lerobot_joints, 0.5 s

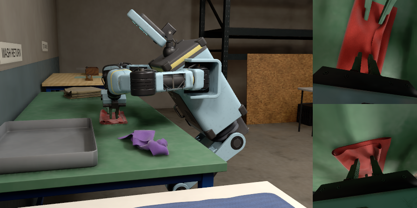R joints 123 44 -92 120 95 -64 -15, 445 -81 18, 0 42 -91, -100 1 1, 31. L joints 125 36 -93 117 -87 62 -10, 447 37 18, 0 -43 -90, -100 0 0, 19. Torso joints 288. Base. Camera 581 1567 339, -22 -96 -17, -97 22 1
{"right_j1.pos": 123.3, "right_j2.pos": 43.8, "right_j3.pos": -91.7, "right_j4.pos": 120.1, "right_j5.pos": 94.6, "right_j6.pos": -63.9, "right_j7.pos": -15.0, "right_grip.pos": 29, "left_j1.pos": 124.5, "left_j2.pos": 36.2, "left_j3.pos": -93.2, "left_j4.pos": 117.1, "left_j5.pos": -87.0, "left_j6.pos": 62.2, "left_j7.pos": -10.1, "left_grip.pos": 17, "t1.pos": 288.1, "forward.pos": 0.0, "left.pos": 0.0, "turn_left.pos": 0.0}

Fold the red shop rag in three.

{"right_j1.pos": 123.1, "right_j2.pos": 43.5, "right_j3.pos": -91.9, "right_j4.pos": 119.9, "right_j5.pos": 94.7, "right_j6.pos": -64.1, "right_j7.pos": -14.8, "right_grip.pos": 30, "left_j1.pos": 124.2, "left_j2.pos": 36.4, "left_j3.pos": -93.4, "left_j4.pos": 117.6, "left_j5.pos": -87.3, "left_j6.pos": 62.1, "left_j7.pos": -10.0, "left_grip.pos": 21, "t1.pos": 287.9, "forward.pos": 0.0, "left.pos": 0.0, "turn_left.pos": 0.0}
